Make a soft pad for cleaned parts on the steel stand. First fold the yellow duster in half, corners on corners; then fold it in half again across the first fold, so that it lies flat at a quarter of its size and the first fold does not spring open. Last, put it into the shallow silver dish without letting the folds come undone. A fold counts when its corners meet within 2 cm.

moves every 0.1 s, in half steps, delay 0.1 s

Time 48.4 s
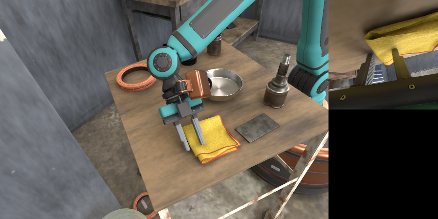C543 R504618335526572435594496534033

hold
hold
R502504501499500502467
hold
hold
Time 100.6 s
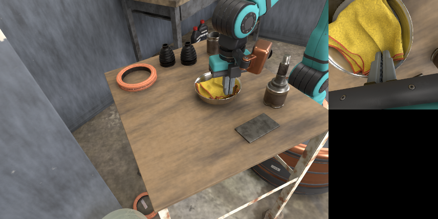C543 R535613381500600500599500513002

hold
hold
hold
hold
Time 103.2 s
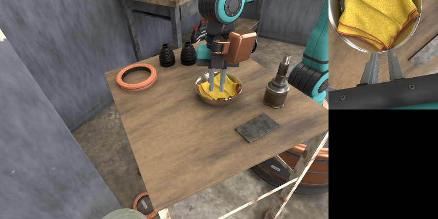C543 R524604374496599483597499475018

R509506509507490500503
R516516516516480499507
R521524522524472497500
R520528524525470496500
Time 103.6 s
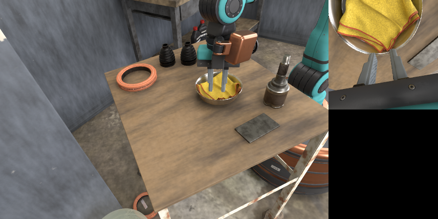C543 R525605375497599486598500479025

R517530522522474496500
R514532518517480497500
R511532513
R509532509
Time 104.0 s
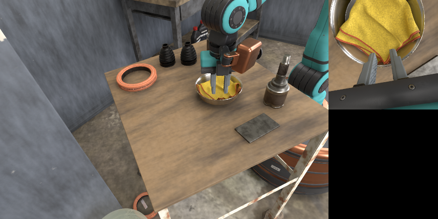C543 R528609378500600498600500493025

R505532506
R505530503
R503522502
hold
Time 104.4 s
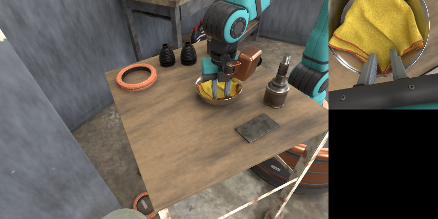C543 R528615379500600500600500496025

hold
hold
hold
R502504501500500500494
hold
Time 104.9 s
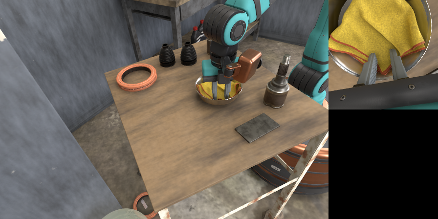C543 R529616379500600500600500496025

hold
hold
R502502501500500500493
hold
R502504501500500500496
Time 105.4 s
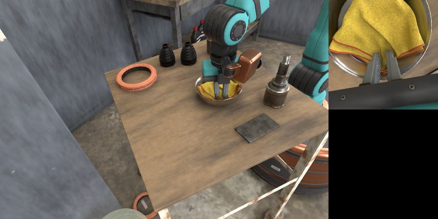C543 R529616379500600500600500496013

hold
R500502503500500500497
hold
hold
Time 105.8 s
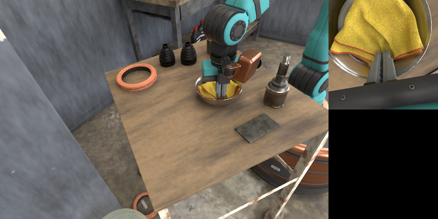C543 R529616379500600500600500496002

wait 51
R502496501
R502490501
R502484501
R502480501
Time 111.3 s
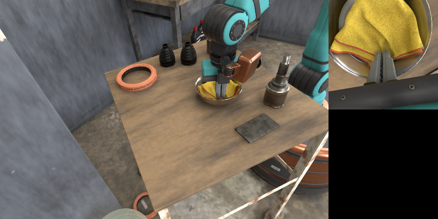C543 R528616379501600500600499496002

R502482501
hold
hold
hold
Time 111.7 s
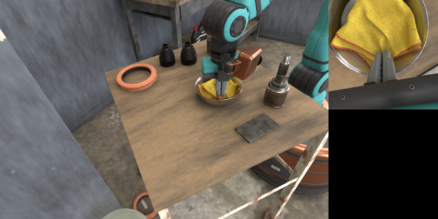C543 R528614379500600500600500496002

hold
R493496500
R484496498
hold
R490498500
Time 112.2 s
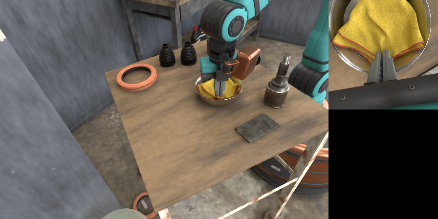C543 R527613379501600500600499496002

hold
hold
hold
R515496503
R525496506
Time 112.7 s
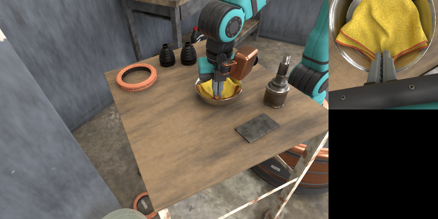C543 R526613379500600500600500496002

R531502508
R526508509500500500506
R518508506
R509504504500500500504
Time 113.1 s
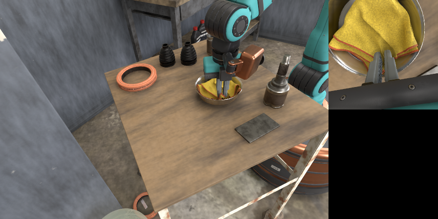C543 R530614380500600500600500496007

R505494503
R502486501500500500513
R497472500500492500500
R490462500500484500500
